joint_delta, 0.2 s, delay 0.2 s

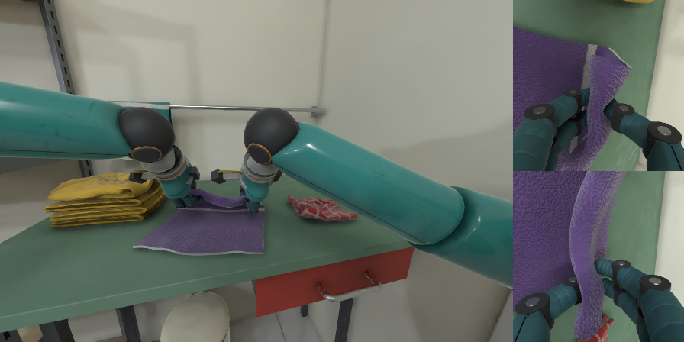R joints 49 25 -36 103 8 -86 52, 594 -101 921, 75 -2 -66, 66 -2 75, 0, tips 0 -10 146, 12 3 147, -12 5 148. L joints 81 36 -76 88 33 -61 -105, 642 35 921, 74 -12 -67, 66 -10 75, 0, tips 0 11 146, 12 -6 148, -12 -6 147. Torso joints 481. Base. Head -14 14. Camera 199 -23 1087, 94 -24 -24, -24 -97 0

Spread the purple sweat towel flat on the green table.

R514505505482480535497500t500524486i500482491m500478489 L508492505476467519506500t500474486i500521489m500519490 B500500500
